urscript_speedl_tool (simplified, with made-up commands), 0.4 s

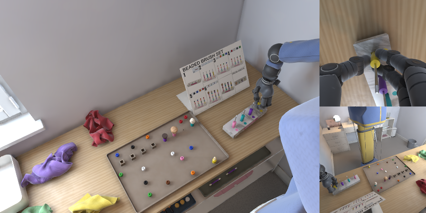R 480 1184 919, -1 100 0, 31 0 -95, 3, tips 0 -14 175, 15 14 178, -15 9 176. Base. Camera 1258, -5 79 61, 100 6 0

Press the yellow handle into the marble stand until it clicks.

speedl(in_tool([0.000, 0.000, 0.000, 0.00, 0.00, 0.00]), a=5)
rq_move(217)
set_thumb([0.000, -0.025, 0.009])
set_index([0.000, 0.027, 0.007])
set_middle([0.000, 0.024, 0.007])
set_base([0.000, 0.000, 0.000])
